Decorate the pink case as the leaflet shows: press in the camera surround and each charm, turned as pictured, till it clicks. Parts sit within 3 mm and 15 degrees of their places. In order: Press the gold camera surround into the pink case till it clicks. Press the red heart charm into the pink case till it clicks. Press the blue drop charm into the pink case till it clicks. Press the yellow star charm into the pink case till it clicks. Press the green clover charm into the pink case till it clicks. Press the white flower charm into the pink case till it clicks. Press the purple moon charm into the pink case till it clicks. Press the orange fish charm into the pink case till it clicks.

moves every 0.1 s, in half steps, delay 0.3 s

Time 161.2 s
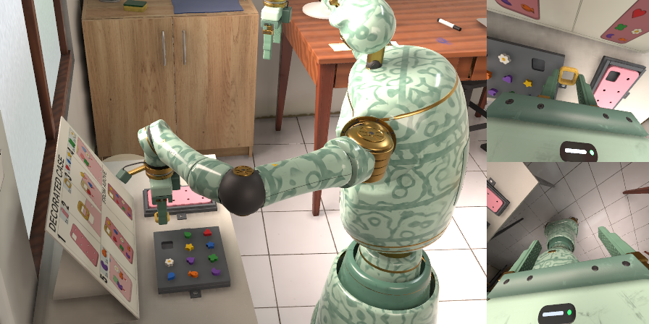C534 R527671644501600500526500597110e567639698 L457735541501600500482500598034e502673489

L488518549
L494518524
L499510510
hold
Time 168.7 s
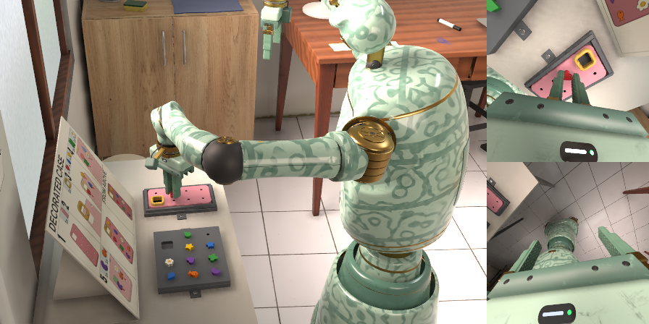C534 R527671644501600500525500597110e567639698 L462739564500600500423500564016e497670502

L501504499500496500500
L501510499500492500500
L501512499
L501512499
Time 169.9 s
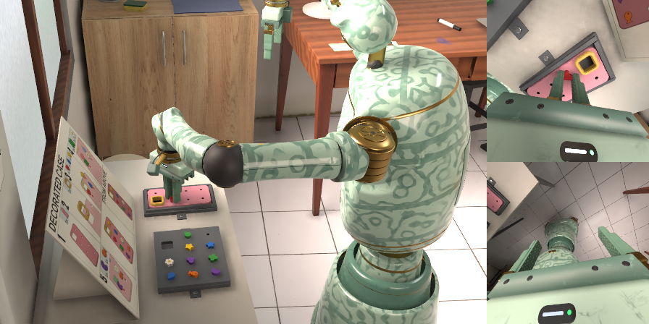C534 R527671644501600500525500597110e567640698 L462742563499600500421499561016e497672502

L501502499
L501496499
hold
hold
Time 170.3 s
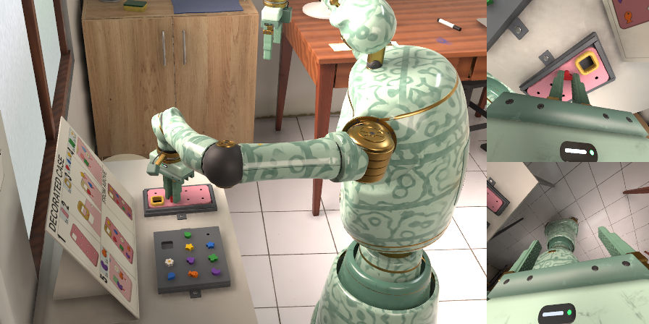C534 R527671644501600500526500597110e567640699 L462742563500600500421500561016e497672502

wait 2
L500498500500500500510
L500500500500500500506
L503500500
hold
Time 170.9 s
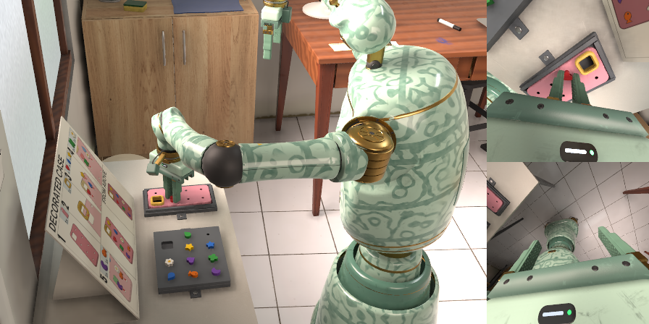C534 R527671644501600500526500597110e568639698 L462742563500600500421500561016e497672502

L500496500
L500486500
L503474494500500500504
L505470467500506500500
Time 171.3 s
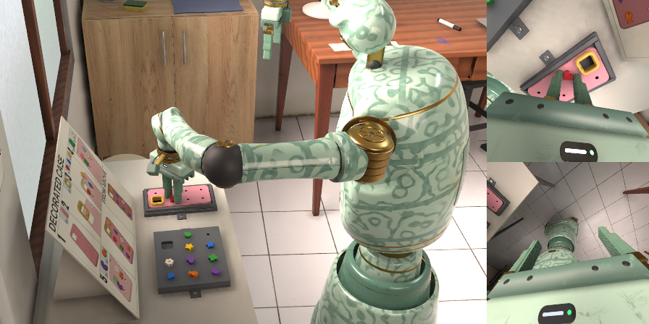C534 R527671644501600500526500597110e567640698 L462742563500600500421500561022e497672502

L505470437500512500500
L505482411500518500500
L507494396499520499500
L509498392499520499500
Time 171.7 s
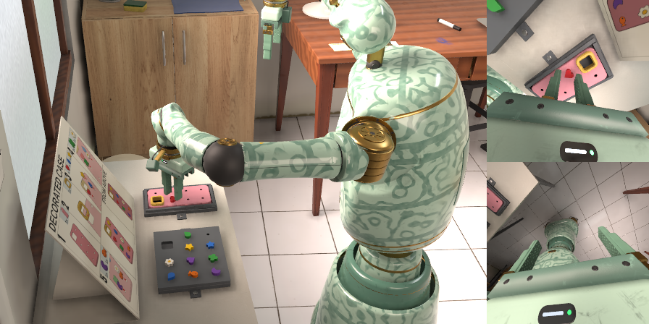C534 R527671644501600500526500597110e567640698 L463736556500600500424500565026e499669495

L509498392500518500500
L510500390499520501500
L510500390499520499500
L509500392499518499500
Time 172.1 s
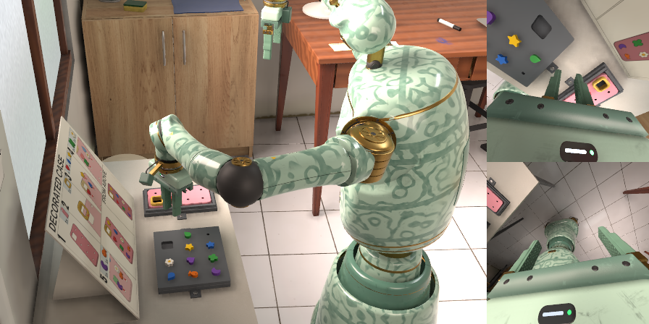C534 R527671644501600500526500597110e567640699 L464735537500600500433500574026e509671477

L509500392499518499500
L509500395499520499500
L508504405499518499500
L506514430499512501500
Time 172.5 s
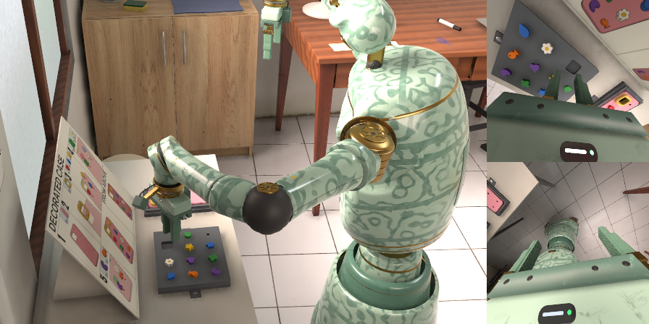C534 R527671644501600500526500597110e567640699 L466736513500600500444500583026e522674464

L504520457499508501500
L502514480
hold
hold
